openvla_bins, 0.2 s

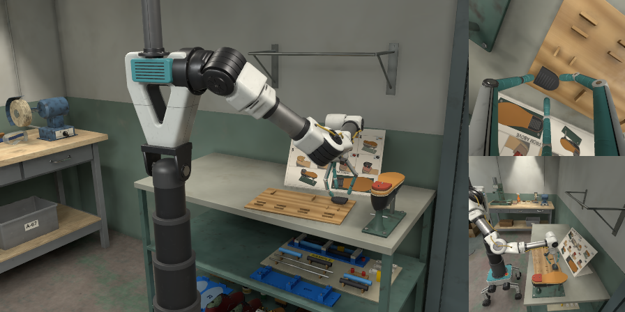R 428 143 1778, 14 91 39, -88 -7 48, 63, tips 0 -38 199, 33 19 199, -32 18 199. Base. Camera 1501, -3 -96 -27

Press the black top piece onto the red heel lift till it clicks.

129 136 132 115 125 140 97 128 124 129 132 130 129 123 131 129 128 128 128
